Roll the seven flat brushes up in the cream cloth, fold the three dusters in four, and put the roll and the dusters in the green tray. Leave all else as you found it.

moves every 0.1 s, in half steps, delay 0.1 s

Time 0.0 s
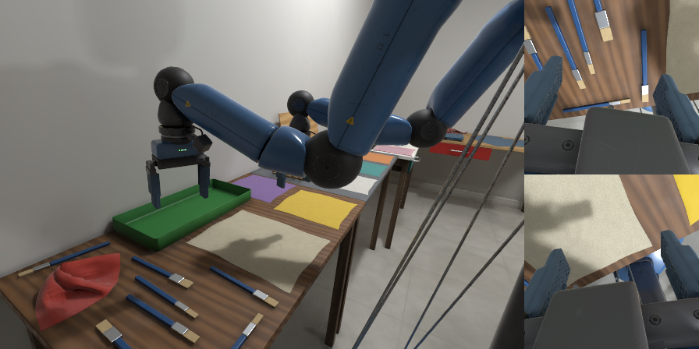C518 R525569443500600500581500558094e601520421 L457560384500600500581500558094e528525357

hold
B502500504
B507501513
L500500500 B515503526
B522505538
B527506547
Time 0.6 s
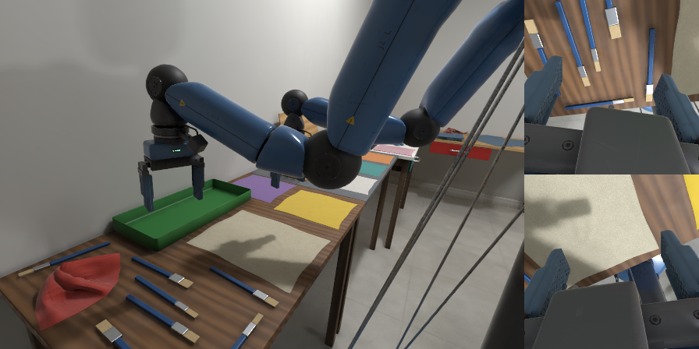C518 R516569441500600500577500564094e593520425 L452559377499600500577500564094e524525355

B530506554
B532507557
R502498499 B532507557
B529507554
B526506549
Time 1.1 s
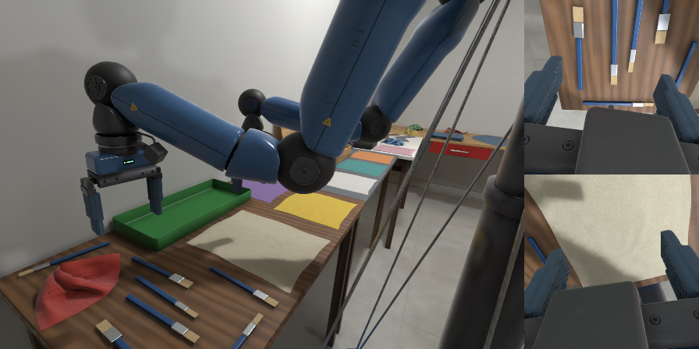C518 R490569433500600500563500577094e572520431 L439560358500600500563500577094e516525350

B521505540
B516503529
B508501516
hold
hold
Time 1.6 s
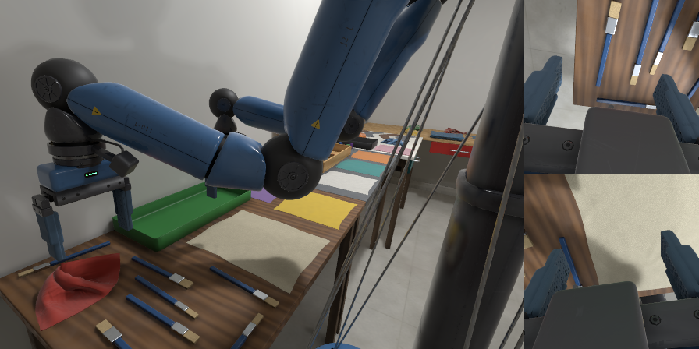C518 R475569424501600500554500584094e555520432 L433560344500600500554500584094e510525345

hold
hold
hold
hold
hold
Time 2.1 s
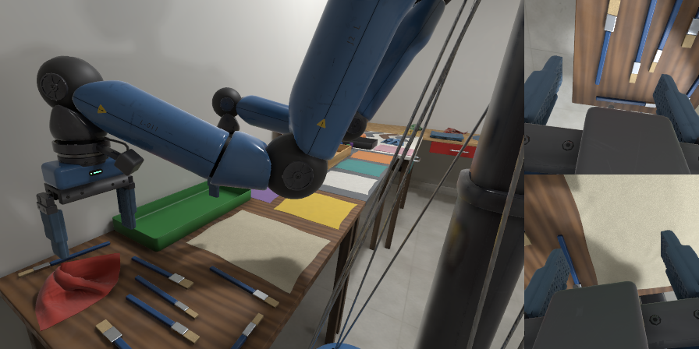C518 R476569424500600500554500584094e555520432 L434560344500600500554500584094e510525345

hold
hold
R505498504500492500500 L504502499500500500495
R506498508503482500500 L503508498500500500491
R509498516503478500500 L505516496
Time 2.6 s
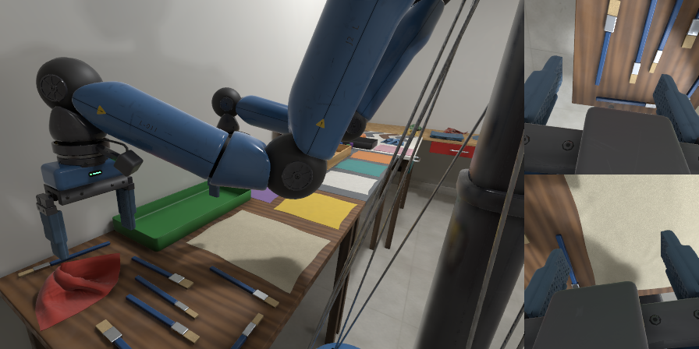C518 R477569425500600501549499587094e556520432 L435560344500600500554500584094e511526345

R515496524503474500500 L506522495500502500486
R521494532503472500500 L507526492
R526492535503470500500 L511530492500502500494
R530492540503468500500 L514538492
R531490544503466500500 L514542489500500500496
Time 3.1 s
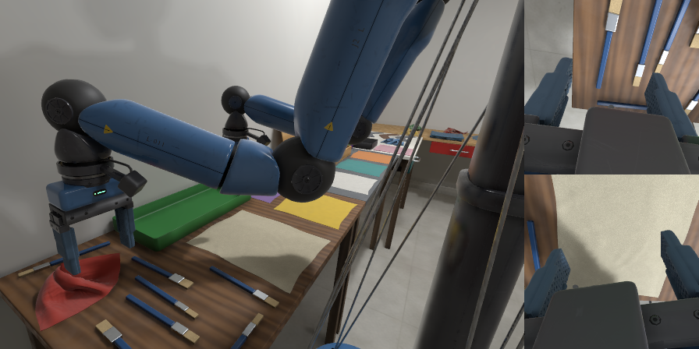C518 R483567434499600503523497597094e562523435 L437569342500600500555500583075e515527345

R534490549504466502500 L514544489
R537490553504466502500 L514548489500502500495
R539490556504464499500 L513548488
R540488557504462499500 L516548488498502501496
R541488559504462499500 L516548488
